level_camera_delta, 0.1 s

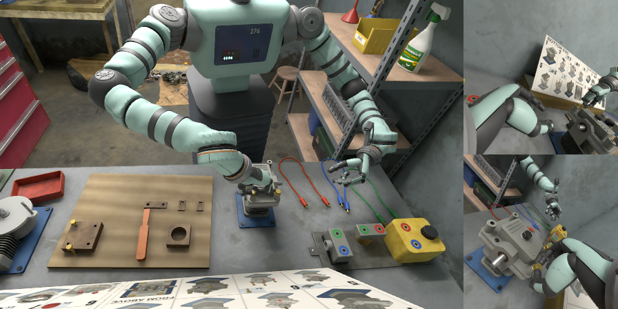R 87 519 363, -1 100 0, 99 1 10, 3, tips 14 28 91, 15 50 92, 5 36 62. L 314 522 439, -96 26 -8, -9 0 100, 12, tips 13 -22 104, 13 -56 105, 5 -37 62. Base. Camera 678, 4 72 69, 100 -6 0

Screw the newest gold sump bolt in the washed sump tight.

R499499501500550500501t501500498i500497498m500500500 L499499501500500500501t500500500i500500500m500500500 B500500500
